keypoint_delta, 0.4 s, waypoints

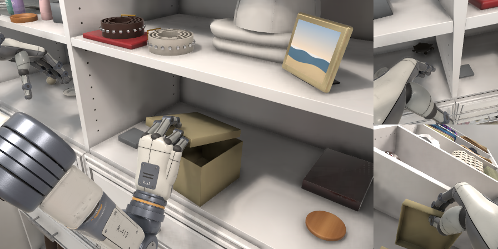R -26 303 538, 41 -10 90, -7 -99 -8, 0, tips 15 40 123, 22 54 124, 6 53 123, -11 43 56, -22 42 51. L -343 300 747, 42 88 -21, -49 3 -87, 96, tips 15 12 123, 21 -106 124, 4 -106 125, -13 -107 122, -28 -104 102. Camera 481, 0 48 88, 100 0 0

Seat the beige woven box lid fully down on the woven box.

R501506501499498501499498500t500510497i499492497m499496498r500500500l501499501 L500500500
